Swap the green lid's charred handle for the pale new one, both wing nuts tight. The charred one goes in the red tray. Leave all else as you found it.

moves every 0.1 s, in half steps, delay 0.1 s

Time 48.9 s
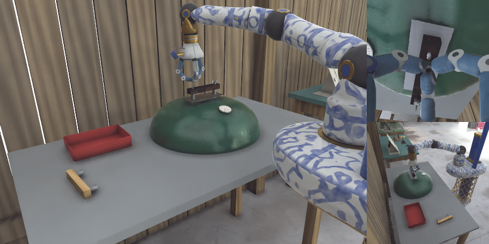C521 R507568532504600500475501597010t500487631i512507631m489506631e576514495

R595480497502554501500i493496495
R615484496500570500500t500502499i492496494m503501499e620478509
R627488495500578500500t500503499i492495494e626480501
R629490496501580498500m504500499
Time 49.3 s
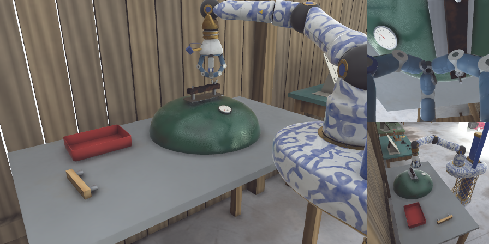C521 R528564531503600501519499598010t500487631i512507631m489506631e597510497

R628496493501582498500
R625504494500582500500i492496495
R621516494500582500500
R614526493500580500500e591494464
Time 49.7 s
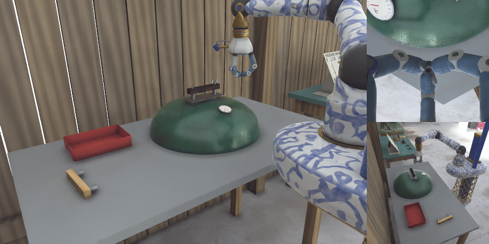C521 R556564530503600501572497569010t500487631i512507631m490506631e623504493

R605542491500580500500e582502464
R596558491500578500500e573506464
R589574490501576498500e565512467
R584586487501576498500
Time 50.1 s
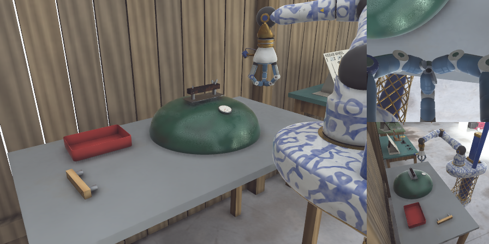C521 R578575528503600501599497516010t500487631i512507631m490506632e642504484

R578596487502574501500
R573602487502570501500e544530479
R566604488503556499500e542540483
R556604490503538499500i492495494m503501498e531546491
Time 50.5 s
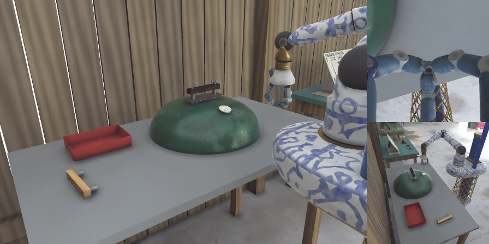C521 R595597525503600500593497463010t500487631i512507631m490506632e654509479

R534596494500520500500e517546502
R514582498500508500500e504544511
R503560499e500532509
R500542500e499522506
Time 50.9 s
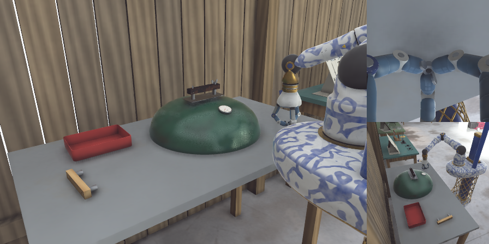C521 R601616524503600499587497451010t500487631i512507631m489506631e658519479

R500530500e496520507
R500522500t500501500i495496496m501502500
R500512500
hold
